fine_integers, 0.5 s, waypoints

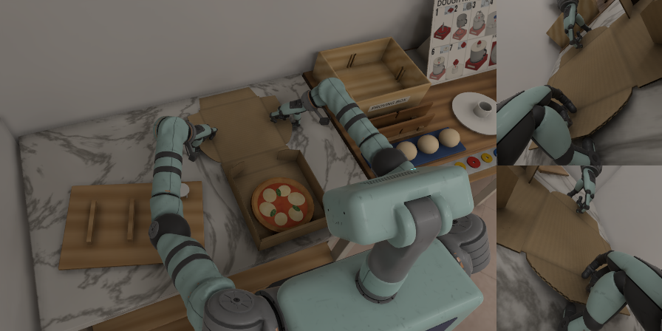R 671 -164 2, 5 9 -99, 44 89 10, 28, tips 13 11 91, 13 68 92, 5 36 62. L 664 106 2, 5 -9 -99, -48 87 -11, 28, tips 13 -12 90, 13 -68 91, 5 -36 62. Base. Camera -48 325 1009, 50 -26 -83, -35 -93 9
67106,-16402,157,7067,30296,1576,2813,1263,1144,9074,1303,6798,9159,510,3637,6236,66412,10574,229,-7814,30121,-1597,2802,1300,-1151,9036,1294,-6795,9107,517,-3631,6191,0,0,0

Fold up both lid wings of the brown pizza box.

67028,-15077,612,6900,29771,-1708,2761,1214,1137,9078,1301,6788,9160,512,3638,6247,66438,9222,668,-7646,29553,1775,2782,1300,-1103,8970,1293,-6799,9101,520,-3634,6137,2,-3,-3
